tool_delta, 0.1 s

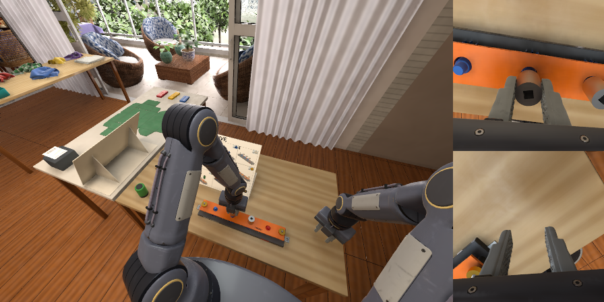R 373 696 238, 0 100 0, 57 0 -82, 37. L 27 730 346, 0 100 0, 96 0 -29, 27. Base. Camera 1596, 0 71 71, 100 0 0

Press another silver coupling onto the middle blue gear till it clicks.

R500500500 L500501504500500500473 B500500500
